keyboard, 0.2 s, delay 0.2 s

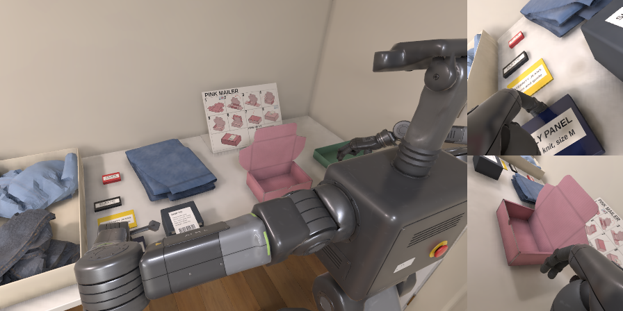R 488 636 892, -17 98 5, -94 -18 30, 60, tips 15 9 124, 24 85 125, 7 84 125, -10 40 66, -21 39 60. L -303 775 564, 0 100 0, 43 0 -90, 86, tips 15 5 125, 23 -97 127, 6 -95 125, -9 -40 59, -21 -40 54. Base. Camera 791, 3 57 82, 100 -5 0

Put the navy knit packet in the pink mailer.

L> d10 r37 w6 e1 x15 ring -1 -1 -1 little 0 -1 -1
